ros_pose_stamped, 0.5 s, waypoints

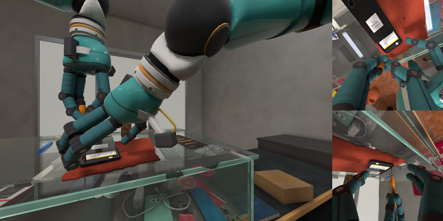R 429 -8 46, 56 46 -69, -63 77 0, 85, tips 0 -51 145, 12 51 147, -12 51 147. L 457 26 102, 0 1 -100, -53 -85 -1, 0, tips 0 3 143, 12 -6 145, -12 -3 145. Base. Head -22 0. Camera 191 -34 113, 92 -38 0, -38 -92 0
right_pose: {position: {x: 0.4290, y: -0.0076, z: 0.0463}, orientation: {x: -0.310, y: 0.865, z: 0.132, w: 0.371}}
right_gripper: {position: 0.0852}
right_thumb: {thumb_x: 0.0000, thumb_y: -0.0515, thumb_z: 0.1453}
right_index: {index_x: 0.0115, index_y: 0.0507, index_z: 0.1467}
right_middle: {middle_x: -0.0115, middle_y: 0.0508, middle_z: 0.1468}
left_pose: {position: {x: 0.4574, y: 0.0263, z: 0.1020}, orientation: {x: -0.961, y: 0.275, z: 0.003, w: 0.005}}
left_gripper: {position: 0.0000}
left_thumb: {thumb_x: 0.0000, thumb_y: 0.0027, thumb_z: 0.1434}
left_index: {index_x: 0.0115, index_y: -0.0064, index_z: 0.1454}
left_middle: {middle_x: -0.0115, middle_y: -0.0031, middle_z: 0.1446}
base: {forward: 0.0000, left: 0.0000, turn_left: 0.000}
head: {pan: -0.391, tilt: 0.001}

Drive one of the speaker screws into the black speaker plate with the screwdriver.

right_pose: {position: {x: 0.4290, y: -0.0075, z: 0.0464}, orientation: {x: -0.310, y: 0.865, z: 0.132, w: 0.371}}
right_gripper: {position: 0.0851}
right_thumb: {thumb_x: 0.0000, thumb_y: -0.0521, thumb_z: 0.1456}
right_index: {index_x: 0.0115, index_y: 0.0507, index_z: 0.1468}
right_middle: {middle_x: -0.0115, middle_y: 0.0507, middle_z: 0.1469}
left_pose: {position: {x: 0.4550, y: 0.0294, z: 0.1010}, orientation: {x: -0.694, y: 0.720, z: 0.004, w: 0.002}}
left_thumb: {thumb_x: 0.0000, thumb_y: 0.0003, thumb_z: 0.1423}
left_index: {index_x: 0.0115, index_y: -0.0033, index_z: 0.1443}
left_middle: {middle_x: -0.0115, middle_y: -0.0041, middle_z: 0.1442}
